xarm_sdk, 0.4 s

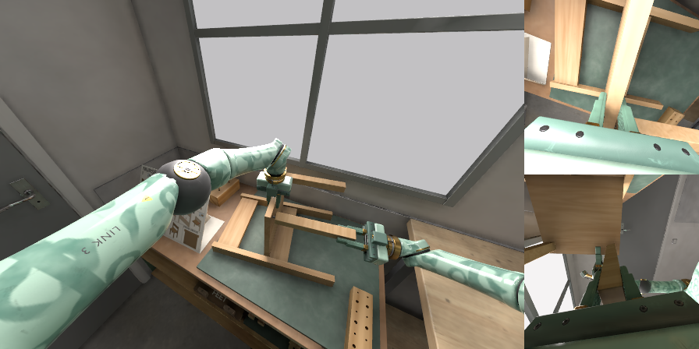R 467 -225 254, 23 97 4, -94 23 -25, 32. L 572 -10 271, 2 0 -100, -23 -97 0, 20. Base. Head 3 36. Camera 119 4 736, 80 5 -59, 6 -100 0
right.set_servo_cartesian([467.4, -225.2, 254.3, -82.1, 75.2, -5.5])
right.set_gripper_position(244)
left.set_servo_cartesian([572.4, -10.4, 271.2, -179.8, -1.2, -13.3])
left.set_gripper_position(153)
base.move(0.0, 0.0, 0.0)
head.move(3.4, 36.4)

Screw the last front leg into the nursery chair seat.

right.set_servo_cartesian([464.5, -221.0, 255.6, 85.0, 65.4, 161.0])
right.set_gripper_position(0)
left.set_servo_cartesian([572.7, -10.9, 270.3, -179.7, -1.2, -13.4])
left.set_gripper_position(0)
